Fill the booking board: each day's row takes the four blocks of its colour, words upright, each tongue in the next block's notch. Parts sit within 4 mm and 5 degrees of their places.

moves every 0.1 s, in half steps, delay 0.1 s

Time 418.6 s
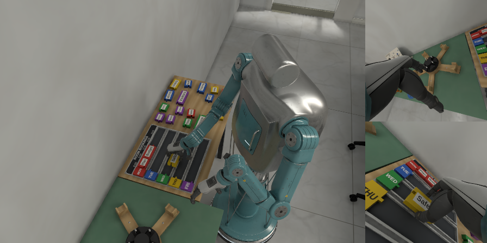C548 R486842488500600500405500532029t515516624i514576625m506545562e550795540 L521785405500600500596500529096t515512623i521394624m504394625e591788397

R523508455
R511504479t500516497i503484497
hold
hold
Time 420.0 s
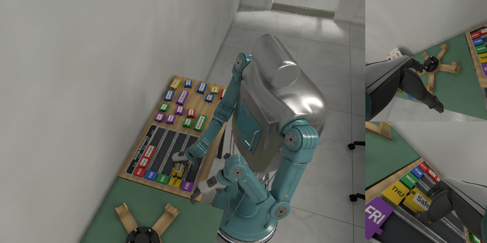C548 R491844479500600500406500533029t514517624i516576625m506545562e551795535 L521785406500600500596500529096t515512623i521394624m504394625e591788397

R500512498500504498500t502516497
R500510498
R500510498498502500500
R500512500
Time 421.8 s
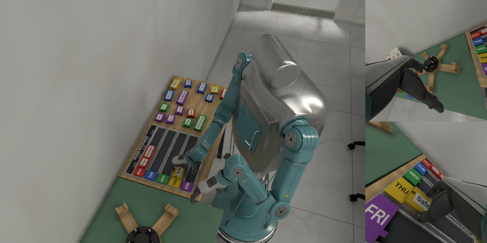C548 R490851479500600499406500535031t515515624i515576625m506545562e552794533 L521785406500600500596500529096t515512623i521394624m504394625e591788397

Rt500499500i500502500
Rt500498500i500503500
Rt501498500i501504500
Rt501498500
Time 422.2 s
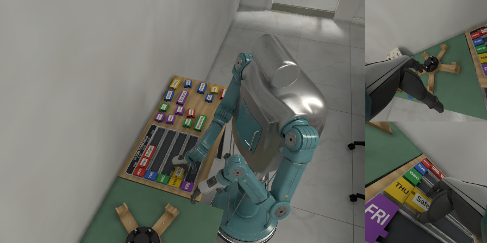C548 R490851479500600499406500535034t515513624i515578625m506545562e552794533 L521785406500600500596500529096t515512623i521394624m504394625e591788397

R500494502i501503500
R500474500
R498456506i499500500m500499502
R487454521t500501500m500499507
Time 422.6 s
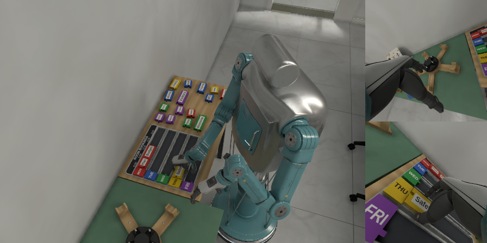C548 R491849479501600499406501535037t516512624i516581625m506545562e552794533 L521785406500600500596500529096t515512623i521394624m504394625e591788397

R473464544m500499509
R455474579m500499507e478498561
R441482606m500500505e466492586
R436488620m500500503e468488594
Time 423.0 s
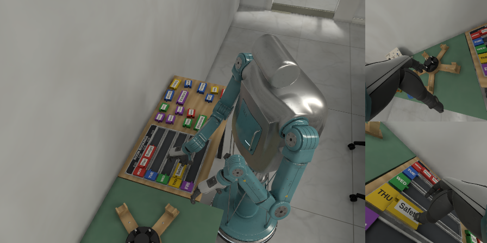C548 R485841488501600499406501535035t516513624i515581625m506543571e550795541 L521785405500600500596500529096t515512623i521394624m504394625e591788397

R438492622500502500500e478486589
R442494623e487482583
R444494623m500500501e489478581
R448494625e493474580
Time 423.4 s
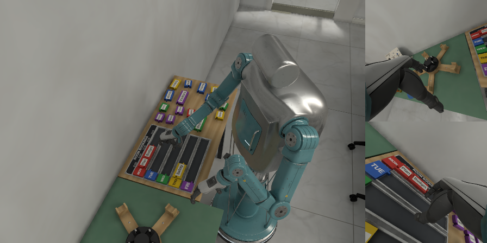C548 R472839514501600499407501536035t516513624i515581625m506543573e545792560 L521785406500600500596500529096t515512623i521394624m504394625e591788397

R454494629e497470578
R458494630e499466576
R462494630e499464572
R465494632e504462568
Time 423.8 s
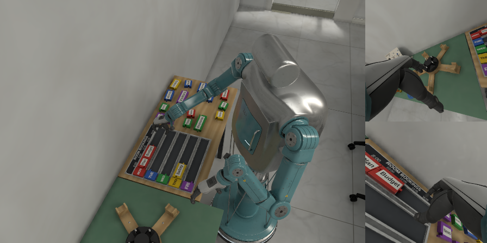C548 R461838544501600499407501536035t516513624i515581625m506543574e544783581 L521785406500600500596500529096t515512623i521394624m504394625e592788397

R471494632e506460567
R477494635502502500500e508458563
R483494635e510456559
R491492636
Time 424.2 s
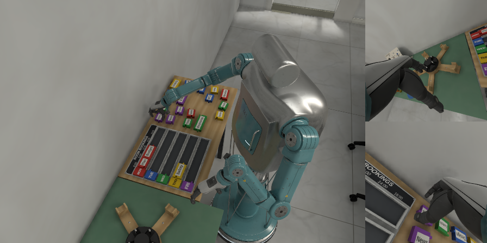C548 R456837569501600500407501536035t516513624i515581625m506543574e545777591 L521785406500600500596500529096t515512623i521394624m504394625e592788397

R499492636
R505492635
R505488645i499507500
R506486651500504502500i498514500
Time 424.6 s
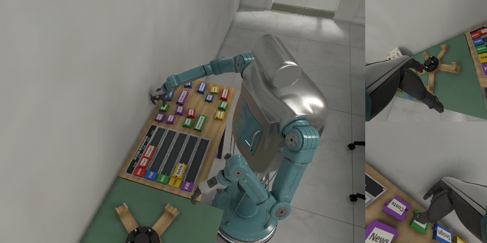C548 R458836595501600500406501535029t516513624i517569625m506543574e548768602 L522785405500600500596500529096t515512623i521394624m504394625e592788397

R510484655i496522500
R516482657498508498500i496528500
R522480656i495533499
R487508487498500500500t499508500i495526500
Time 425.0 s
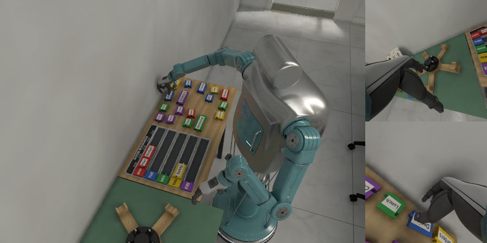C548 R465835621499600501406498534025t516513624i518562625m506543574e554758610 L522785405500600500596500529096t515512623i521394624m504394625e592788397

Ri494528499
R467506448t500507500i495522498
Ri497519498
hold
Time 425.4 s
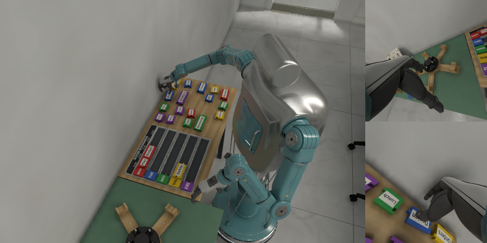C548 R466837621497600502406496534023t515520624i514572626m506543574e556758611 L521785406500600500596500529096t515512623i521394624m504394625e591788397

R484494495
R503492486i498518498
R523492479
R539492478i499510498
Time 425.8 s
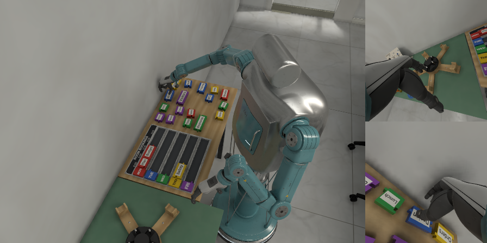C548 R467837620497600501406497534026t515521624i513580625m506543574e557758611 L521785406500600500596500529096t515512623i521394624m504394625e591788397

R543500481i501498500
R527500488500500496500i502486502
Ri503485502
Ri502488501
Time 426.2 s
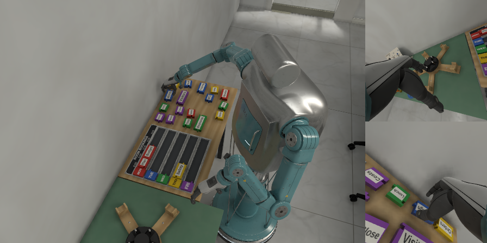C548 R474835616498600501406498534028t515521624i513584624m506543574e562755614 L521785405500600500596500529096t515512623i521394624m504394625e591788397

R502502500
hold
R500500500 L500504500
R500498500e502504504 L500512500e500510498
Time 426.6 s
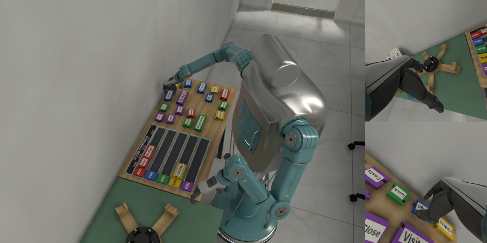C548 R474835616499600501406499534022t515521624i515573625m506543574e563755614 L521785406500600500596500529096t515512623i521394624m504394625e591788397

Re503506508 L500522500e498520496
Re503508510 L500528500e496530494
Re503508510 L500532500e496534496
Re505512510 L500536500e496538496
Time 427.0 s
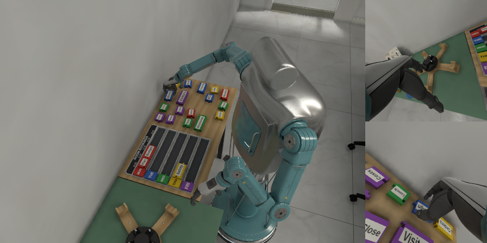C548 R474835616499600501406499534022t515521624i515573625m506543574e563756615 L521789406500600500596500529096t515512623i521394624m504394625e592792396

Re505514508 L500538500e496538496
Re506518506 L500536500e496536496
R498500500e506518504 L500532500e496532496
R500502500e506518502 L500526500e498526496
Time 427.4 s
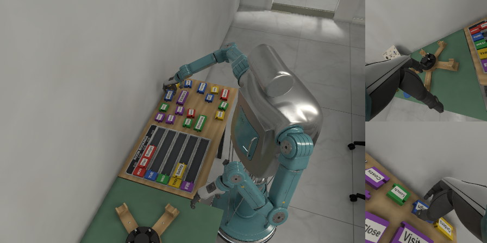C548 R474835616499600501406499534022t515521624i515573625m506543574e564759617 L521797406500600500596500529096t515512623i521394624m504394625e591800395

R500502500e504514502 L500518500e498518496
Le500508496
hold
hold
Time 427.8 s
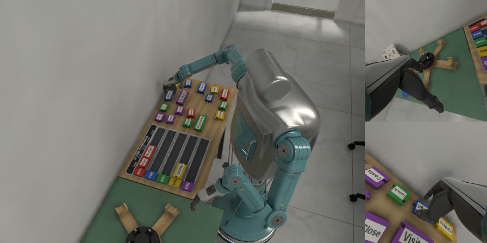C548 R474835616499600501406499534022t515521624i515573625m506543574e565762617 L521800405500600500596500529096t515512623i521394624m504394625e591804394

hold
hold
Re504508498
R500500502e515536489
Re522564477
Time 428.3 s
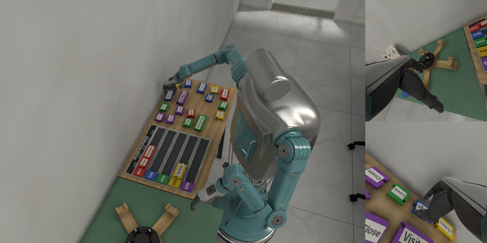C548 R474835616499600501406499534022t515521624i515573625m506543574e566762617 L521801406500600500596500529096t515512623i521394624m504394625e591804394

Re522576467
Re517580459
Re511578453
Re505576448
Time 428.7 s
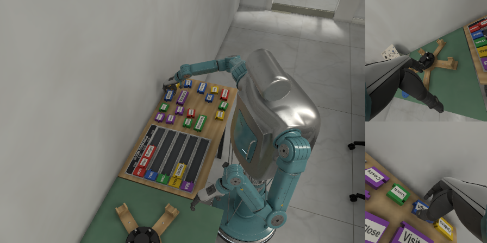C548 R474835616499600501406499534022t515521624i515573625m506543574e570777611 L521800406500600500596500529096t515512623i521394624m504394625e591804394

Re498574444
Re490570439
Re489550449
hold
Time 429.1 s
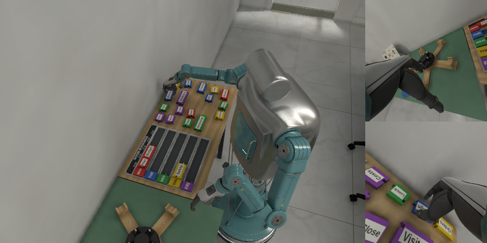C548 R474836616499600501406499534022t515521624i515573625m506543574e569792599 L521801406500600500596500529096t515512623i521394624m504394625e591804394

R500500500
hold
hold
R507504514t500498500i500502500
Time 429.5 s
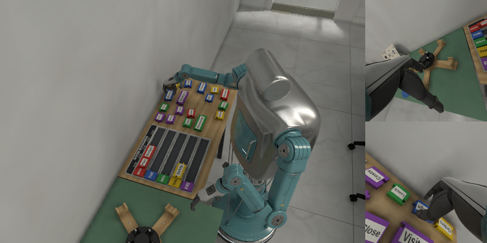C548 R474836616499600501406499534022t515521624i515573625m506543574e568795596 L521801406500600500596500529096t515512623i521394624m504394625e591804394

R516510533t500492500i500507500
R526516556500502502500t500492500i500508500
R529518574
R529518586500504502500t500497500
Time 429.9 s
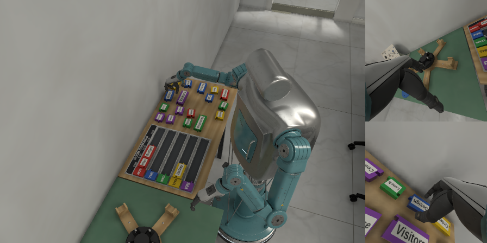C548 R479838627499600501406498535033t515514624i515580625m506543574e572793598 L521801406500600500596500529096t515512623i521394624m504394625e591804394

R522516592502504502500
R514520591502502502500
R508522589502502502500
R503522582502504502500
